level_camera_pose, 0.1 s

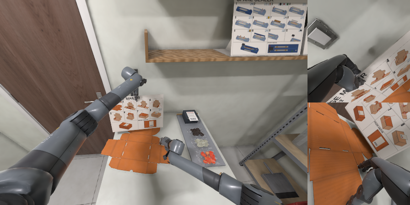R 92 771 418, 12 99 6, -51 0 86, 96, tips 17 -10 123, 29 104 124, 6 104 124, -18 104 121. L -131 457 640, 0 98 -20, 7 -20 -98, 0, tips 17 -38 123, 24 -52 125, 6 -52 125, -13 -51 121. Base. Head 8 38. Camera 1586, 0 62 79, 100 0 0
R523693354512599506449500586096t500500500i500500500m500500500r500500500 L467614410500598480507480402000t500500500i500500500m500500500r500500500 B500500500 E500500

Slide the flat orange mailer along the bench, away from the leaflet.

R523693350512599506449501586096t501501500i500498501 Lt505467483i498521490m500505498r500504498
